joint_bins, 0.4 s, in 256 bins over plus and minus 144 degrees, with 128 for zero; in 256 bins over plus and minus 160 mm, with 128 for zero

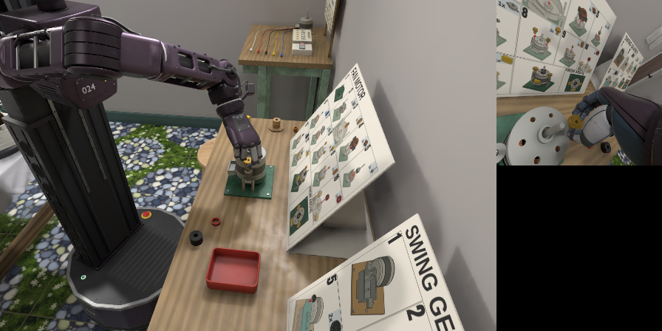R joints 107 5 -121 87 74 -75 116, 558 15 110, 0 0 -100, 87 -50 0, 20, tips 12 23 104, 20 55 105, 5 55 105, -8 35 49, -18 34 45. Torso joints 631. Base. Camera 825 -517 578, -35 69 -63, 89 45 0

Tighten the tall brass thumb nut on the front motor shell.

129 125 125 124 134 127 133 7 129 138 125 127 123 127 128 123 126 128 127 128 128 129 126 128 128 128 128
